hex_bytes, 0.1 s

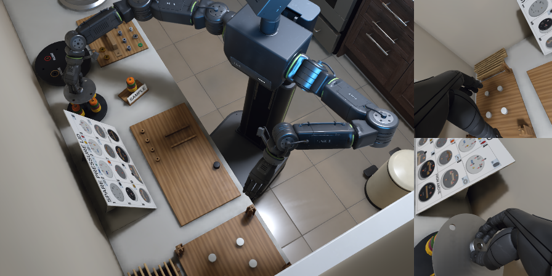R -498 1350 941, 0 100 0, -31 0 -95, 19, tips 13 24 104, 20 54 105, 6 55 105, -9 35 48, -18 35 43. L 180 1199 481, 0 100 0, 63 0 77, 81, tips 13 10 103, 18 -89 104, 3 -90 105, -11 -90 102, -24 -88 86. Base. Camera 1515, 2 88 47, 100 -2 0

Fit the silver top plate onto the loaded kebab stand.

800800800800800800F41800800800800800800800800800800800800800800800800800800800800800000800800800800800800800800800800800800800800800800800800
